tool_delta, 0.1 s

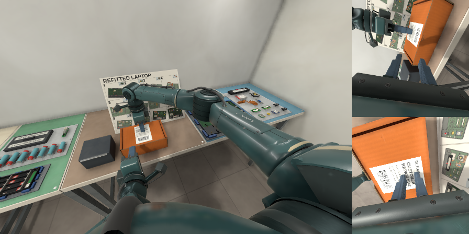R -174 433 430, 0 100 0, -33 0 94, 20. L -156 391 247, -31 34 89, 13 94 -31, 40. Base. Head -20 40. Camera 521, 0 64 77, 100 0 0

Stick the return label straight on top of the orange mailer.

R499499481501500500500 L500500501500500500500 B500500500
